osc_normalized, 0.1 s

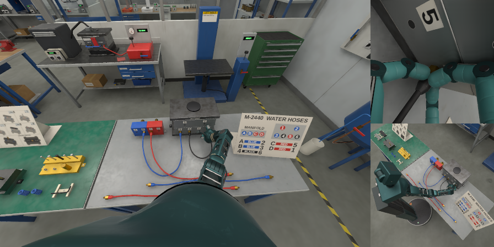R 669 -25 57, 78 22 -59, 56 -68 48, 9, tips 0 -12 135, 3 2 127, -20 11 136. Base. Camera 96 14 820, 62 14 -77, 22 -98 0

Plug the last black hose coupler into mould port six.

[-0.030, -0.007, 0.000, 0.000, 0.000, 0.000, 1.00, 0.000, 0.000, 0.000, 0.000, 0.000, 0.000, 0.000, 0.000, 0.000, 0.002, 0.000, 0.002]
